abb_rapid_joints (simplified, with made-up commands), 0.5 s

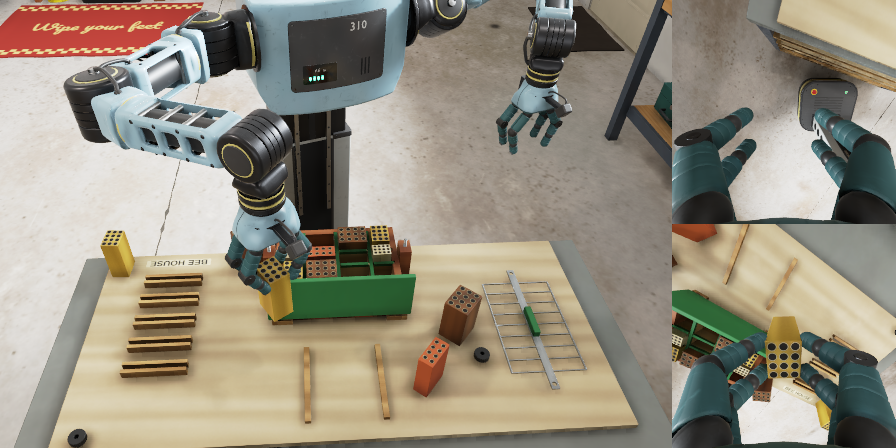R joints 96 49 -86 87 -85 99 -66, 519 -258 1097, -2 2 -100, 25 -97 -2, 28, tips 19 -23 130, 19 22 130, -19 22 130, -19 -22 130. L joints 34 115 -38 141 -78 74 -56, 292 350 1038, 0 0 -100, 0 -100 0, 59, tips 19 38 131, 19 -38 131, -19 -38 131, -19 38 131. Torso joints 756. Base. Camera 1057 -367 1681, -69 27 -67, 36 93 0
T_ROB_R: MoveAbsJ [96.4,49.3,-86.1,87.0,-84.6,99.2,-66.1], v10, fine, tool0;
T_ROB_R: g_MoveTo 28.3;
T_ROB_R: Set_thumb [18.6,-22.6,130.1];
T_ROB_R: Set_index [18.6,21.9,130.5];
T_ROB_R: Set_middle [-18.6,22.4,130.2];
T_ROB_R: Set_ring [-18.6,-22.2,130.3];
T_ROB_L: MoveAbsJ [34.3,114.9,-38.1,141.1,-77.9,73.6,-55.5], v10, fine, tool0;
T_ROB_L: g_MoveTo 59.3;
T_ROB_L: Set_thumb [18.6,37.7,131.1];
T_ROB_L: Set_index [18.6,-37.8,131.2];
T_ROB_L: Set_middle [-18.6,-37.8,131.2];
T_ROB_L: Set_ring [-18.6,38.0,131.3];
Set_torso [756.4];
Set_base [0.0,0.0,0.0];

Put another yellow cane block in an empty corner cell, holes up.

T_ROB_R: MoveAbsJ [95.7,35.3,-84.3,95.2,-80.3,96.0,-20.3], v300, fine, tool0;
T_ROB_R: g_MoveTo 13.2;
T_ROB_R: Set_thumb [18.6,-12.6,127.1];
T_ROB_R: Set_index [18.6,3.9,124.4];
T_ROB_R: Set_middle [-18.6,4.4,124.1];
T_ROB_R: Set_ring [-18.6,-4.2,124.3];
T_ROB_L: MoveAbsJ [34.4,114.9,-38.2,141.1,-77.8,73.5,-55.6], v10, fine, tool0;
T_ROB_L: g_MoveTo 59.9;
T_ROB_L: Set_thumb [18.6,37.9,131.1];
T_ROB_L: Set_index [18.6,-38.4,131.3];
T_ROB_L: Set_middle [-18.6,-38.4,131.3];
T_ROB_L: Set_ring [-18.6,38.4,131.3];
Set_base [0.1,0.1,0.0];
